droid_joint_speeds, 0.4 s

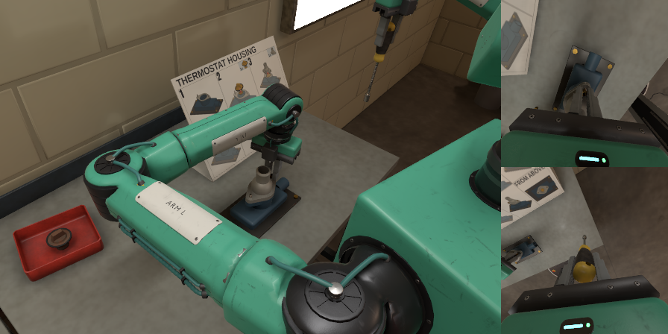R joints 118 62 -91 97 107 -111 -141, 539 -396 363, 0 0 -100, -1 -100 0, 33. L joints 82 18 -85 107 -97 94 25, 490 -19 105, 1 -1 -100, -89 -45 0, 9. Torso joints 596. Base. Camera -11 444 738, 58 -46 -67, -57 -82 6

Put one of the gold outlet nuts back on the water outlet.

[0.00, 0.00, 0.00, 0.00, 0.00, 0.00, 0.00, 0.79, 0.03, 0.01, -0.03, 0.00, 0.02, -0.04, -0.98, 1.00, 0.000, 0.000, 0.000, 0.000]
